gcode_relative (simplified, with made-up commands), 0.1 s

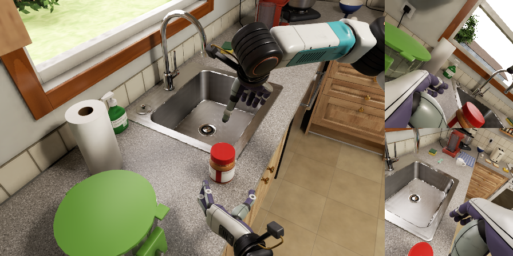R 555 -188 262, 23 15 -96, -4 -99 -16, 93, tips 15 -10 122, 21 103 119, 4 105 123, -13 105 119, -28 102 98. L 501 -38 131, 31 -93 -19, -95 -31 -2, 93, tips 15 10 122, 21 -103 119, 4 -105 123, -13 -106 119, -28 -102 98. Camera 360 314 668, 41 -62 -66, -85 -53 -4

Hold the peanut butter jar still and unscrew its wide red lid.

T1 G91 G1 X6.6 Y5.1 Z-13.9 A-1.5 B3.0 C-4.0 S93.1
T2 G91 G1 X10.2 Y-9.5 Z-10.3 A0.2 B0.4 C0.6 S93.1
